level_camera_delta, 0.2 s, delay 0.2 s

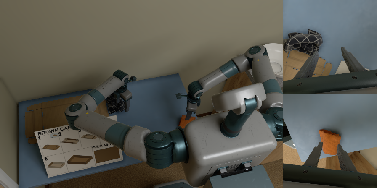R 330 1437 863, 0 100 0, 13 0 99, 46. L -61 1422 909, 3 100 -3, 69 -4 -72, 74. Base. Camera 1550, 3 82 57, 100 -4 0

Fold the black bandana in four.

R500500500 L450528511503539501500 B500500500
